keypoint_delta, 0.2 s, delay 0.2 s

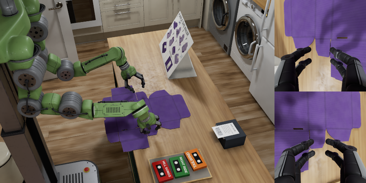R 11 1188 1072, 22 91 36, 94 -30 17, 30, tips 18 -24 145, 18 22 144, -18 22 144, -18 -23 145. L -62 1182 1399, 43 89 -15, -90 41 -18, 50, tips 18 33 147, 18 -33 147, -18 -33 147, -18 38 148. Base. Camera 2112, -4 66 75, 100 5 0

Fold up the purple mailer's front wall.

R490506529436476541452494545t500498502i500504503m500504503r500496502 L452497421518495485521479485t500500500i500500500m500500500r500496499 B500500500
